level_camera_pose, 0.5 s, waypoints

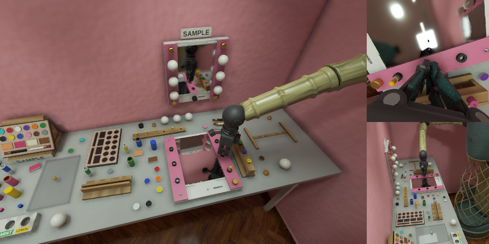R 191 674 463, 0 100 -1, 39 0 92, 5. Camera 1541, 0 72 70, 100 0 0
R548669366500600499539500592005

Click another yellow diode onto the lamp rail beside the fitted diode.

R548668366500600500539500592021
